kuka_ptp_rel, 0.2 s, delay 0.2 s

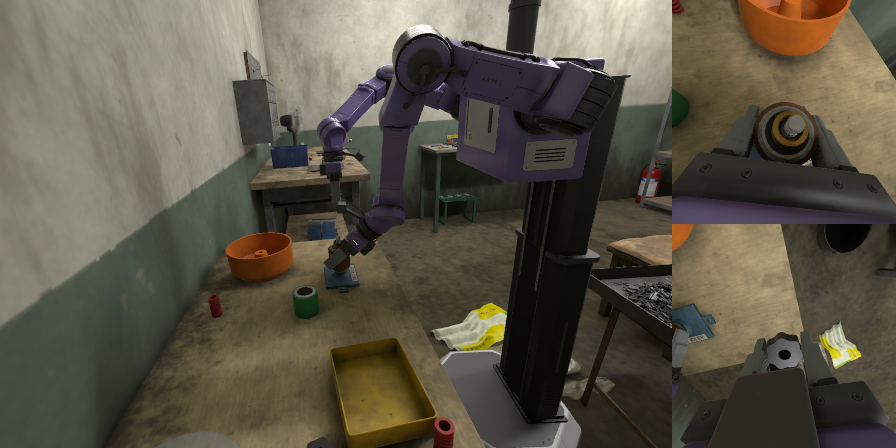R joints 117 32 47 97 92 73 -151, 521 -168 964, -1 0 -100, 1 -100 0, 42. L joints 113 4 21 111 -6 48 137, 530 80 860, 68 -25 -69, -34 -94 0, 62. Torso joints 811. Camera 494 865 1246, 3 -94 -34, -100 -1 -7

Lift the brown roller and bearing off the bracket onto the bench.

R: PTP_REL {A1 0.00, A2 -0.11, A3 0.05, A4 -0.15, A5 0.08, A6 0.13, A7 -0.11}
R: GRIP(31.9)
L: PTP_REL {A1 8.47, A2 1.07, A3 0.57, A4 4.38, A5 5.18, A6 -4.37, A7 -0.26}
L: GRIP(51.7)
